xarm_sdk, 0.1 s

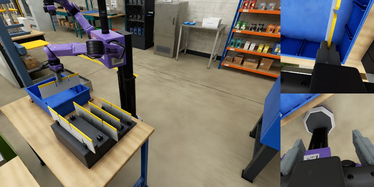R 379 -192 545, 0 0 -100, 0 -100 0, 94. L 503 148 233, 7 3 -100, -32 95 0, 3. Base. Camera 547 1238 763, -46 -68 -57, -83 56 -1
right.set_servo_cartesian([378.6, -192.5, 544.9, -179.9, 0.0, 0.1])
right.set_gripper_position(850)
left.set_servo_cartesian([503.2, 148.4, 232.6, 179.9, 4.4, -161.4])
left.set_gripper_position(31)
base.move(0.0, 0.0, 0.0)

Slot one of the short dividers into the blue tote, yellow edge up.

right.set_servo_cartesian([378.5, -192.7, 544.9, -179.9, -0.1, 0.1])
left.set_servo_cartesian([502.0, 148.8, 228.5, 179.8, 4.4, -161.4])
left.set_gripper_position(0)
